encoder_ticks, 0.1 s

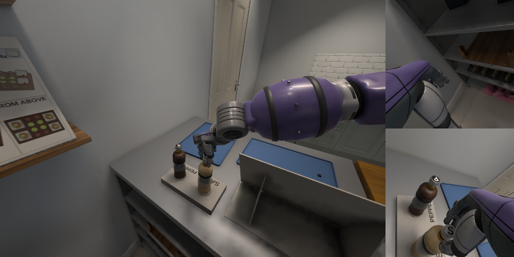R joints 131 38 -120 112 67 -55 74, 507 -95 1098, 0 -1 -100, 98 17 0, 31, tips 14 24 124, 24 69 125, 6 70 125, -10 40 66. L joints -7 5 -7 91 -22 -37 40, 304 199 655, 0 -1 -100, -96 -30 0, 96, tips 15 12 123, 21 -106 124, 4 -106 125, -13 -107 122. Torso joints 508. Base. Head -6 29. Camera 129 -9 1430, 87 -9 -48, -10 -100 0
3537,2480,680,3327,2807,1420,2893,31,14,24,124,24,69,125,6,70,125,-10,40,66,1970,2107,1969,3082,1799,1629,2506,96,15,12,123,21,-106,124,4,-106,125,-13,-107,122,508,0,0,2048,1983,2373

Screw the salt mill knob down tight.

3523,2533,682,3281,2952,1573,2510,31,15,24,124,24,69,125,6,70,125,-10,40,65,1970,2106,1969,3079,1798,1630,2506,96,15,12,123,21,-106,124,4,-106,125,-13,-107,122,508,0,0,2048,1985,2372
